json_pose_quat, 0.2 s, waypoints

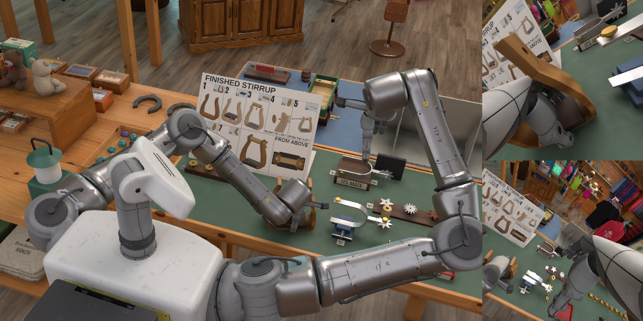R 574 -354 401, 0 0 -100, 100 0 0, 104, tips 9 -10 133, 25 112 135, 7 113 135, -11 113 131. L 631 -188 19, 2 -2 -100, -96 -30 -2, 71, tips 11 -6 133, 25 -92 135, 7 -93 136, -11 -94 132. Base. Camera -523 -393 1183, 74 24 -63, 34 -94 3
{"right": {"position": [0.574, -0.354, 0.401], "rotation": [0.001, -0.708, -0.706, 0.000], "gripper": 0.104, "thumb": [0.009, -0.010, 0.133], "index": [0.025, 0.112, 0.135], "middle": [0.007, 0.113, 0.135], "ring": [-0.011, 0.113, 0.131]}, "left": {"position": [0.631, -0.188, 0.019], "rotation": [0.000, -0.805, 0.594, -0.014], "gripper": 0.071, "thumb": [0.011, -0.006, 0.133], "index": [0.025, -0.092, 0.135], "middle": [0.007, -0.093, 0.136], "ring": [-0.011, -0.094, 0.132]}, "base": [0.000, 0.000, 0.000]}

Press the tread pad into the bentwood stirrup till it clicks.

{"left": {"gripper": 0.078, "thumb": [0.011, -0.003, 0.134], "index": [0.025, -0.097, 0.135], "middle": [0.007, -0.098, 0.136], "ring": [-0.011, -0.098, 0.132]}}
